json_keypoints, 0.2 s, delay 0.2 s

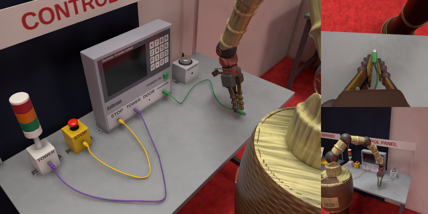R 258 -492 917, -31 10 -95, 32 95 0, 13. Base. Camera 213 557 1735, 29 -72 -63, -94 -35 -2
{"arm": {"points": [294.8, -504.0, 1030.3, 252.6, -507.1, 916.8, 263.0, -476.0, 916.8]}, "base": [0.0, 0.0, 0.000]}

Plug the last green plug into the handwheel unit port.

{"arm": {"points": [251.0, -505.3, 1048.7, 217.5, -523.8, 934.5, 216.0, -503.9, 933.5]}, "base": [0.1, 0.1, 0.000]}
